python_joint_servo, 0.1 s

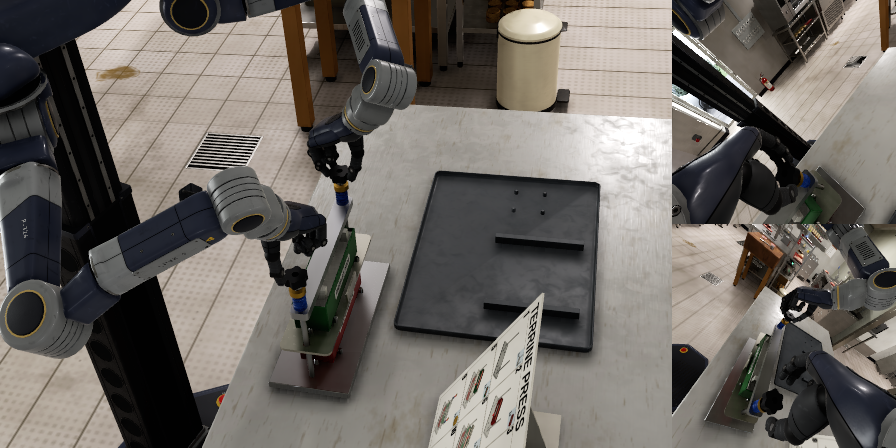R joints 41 64 -66 92 92 -88 -49, 447 -94 274, 0 0 -100, -8 100 0, 54, tips 15 12 124, 24 81 125, 6 81 125, -10 40 66, -21 39 59. L joints 32 91 -101 84 121 -104 -131, 379 163 248, -2 -2 -100, 100 -5 -2, 28, tips 14 -24 124, 25 -66 126, 6 -68 126, -10 -43 56, -22 -42 50. Torso joints 778. Base. Camera 1067 -862 1151, -44 63 -64, 86 50 -10
right.servo_j([0.710, 1.118, -1.157, 1.604, 1.602, -1.542, -0.850])
right.gripper.move(0.054)
right.move_thumb(0.015, 0.012, 0.124)
right.move_index(0.024, 0.081, 0.125)
right.move_middle(0.006, 0.081, 0.125)
right.move_ring(-0.010, 0.040, 0.066)
right.move_little(-0.021, 0.039, 0.059)
left.servo_j([0.567, 1.596, -1.760, 1.462, 2.120, -1.818, -2.288])
left.gripper.move(0.028)
left.move_thumb(0.014, -0.024, 0.124)
left.move_index(0.025, -0.066, 0.126)
left.move_middle(0.006, -0.068, 0.126)
left.move_ring(-0.010, -0.043, 0.056)
left.move_little(-0.022, -0.042, 0.050)
torso.move(0.778)
base.move(0.000, 0.000, 0.000)

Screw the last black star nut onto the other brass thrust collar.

right.servo_j([0.707, 1.120, -1.156, 1.601, 1.603, -1.543, -0.850])
right.move_little(-0.021, 0.039, 0.060)
left.servo_j([0.561, 1.597, -1.759, 1.454, 2.117, -1.814, -2.288])
left.gripper.move(0.013)
left.move_thumb(0.015, -0.039, 0.120)
left.move_index(0.023, -0.054, 0.123)
left.move_middle(0.006, -0.059, 0.122)
left.move_ring(-0.010, -0.042, 0.056)
base.move(0.000, 0.000, 0.001)
